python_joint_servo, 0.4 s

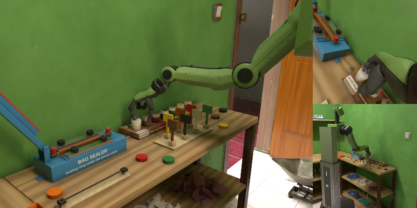R joints 33 -7 58 -52 -9, 666 -71 880, 5 1 -100, 98 19 5, 43, tips 15 16 124, 24 74 124, 6 74 124, -10 41 66. Torso joints 815. Base. Camera 75 961 1320, 43 -85 -30, -89 -46 1
arm.servo_j([0.578, -0.121, 1.005, -0.901, -0.160])
arm.gripper.move(0.043)
arm.move_thumb(0.015, 0.016, 0.124)
arm.move_index(0.024, 0.074, 0.124)
arm.move_middle(0.006, 0.074, 0.124)
arm.move_ring(-0.010, 0.041, 0.066)
torso.move(0.815)
base.move(0.000, 0.000, 0.000)

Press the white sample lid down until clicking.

arm.servo_j([0.605, -0.116, 0.906, -0.881, -0.160])
arm.gripper.move(0.048)
arm.move_thumb(0.015, 0.017, 0.124)
arm.move_index(0.024, 0.081, 0.126)
arm.move_middle(0.007, 0.079, 0.126)
arm.move_ring(-0.010, 0.041, 0.065)
torso.move(0.813)
